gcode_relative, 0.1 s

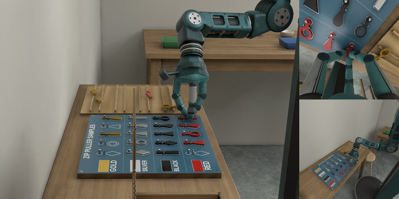R 298 138 832, 0 0 -100, 1 -100 0, 7, tips 0 -18 153, 7 4 152, -7 4 152. Base. Camera 461 1393 1302, -4 -94 -33, -100 4 2

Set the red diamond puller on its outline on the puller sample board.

G91 G1 X2.2 Y-4.9 Z6.2 A-0.1 B-0.2 C0.0 S3.8
